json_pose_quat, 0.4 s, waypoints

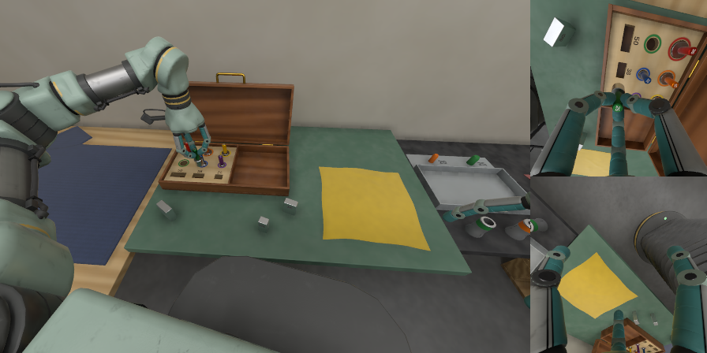R 336 -333 1058, 0 1 -100, -50 87 1, 142, tips 0 -82 147, 71 41 147, -71 41 147. L 489 332 990, 0 -1 -100, 63 77 -1, 8, tips 0 11 146, 12 -6 146, -10 -6 146. Base. Head 15 48. Camera 101 20 1387, 64 17 -75, 25 -97 0
{"right": {"position": [0.336, -0.333, 1.058], "rotation": [0.000, -0.257, 0.966, 0.003], "gripper": 0.142, "thumb": [0.000, -0.082, 0.147], "index": [0.071, 0.041, 0.147], "middle": [-0.071, 0.041, 0.147]}, "left": {"position": [0.489, 0.332, 0.990], "rotation": [0.001, -0.336, -0.942, 0.003], "gripper": 0.008, "thumb": [0.000, 0.011, 0.146], "index": [0.012, -0.006, 0.146], "middle": [-0.010, -0.006, 0.146]}, "base": [0.000, 0.000, 0.000], "head": [0.255, 0.839]}

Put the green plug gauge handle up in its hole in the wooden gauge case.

{"left": {"position": [0.527, 0.419, 0.972], "rotation": [-0.003, -0.337, -0.941, 0.000], "gripper": 0.015, "thumb": [0.000, -0.009, 0.133], "index": [-0.016, 0.008, 0.126], "middle": [0.018, 0.010, 0.124]}, "base": [0.000, 0.000, -0.001], "head": [0.252, 0.839]}
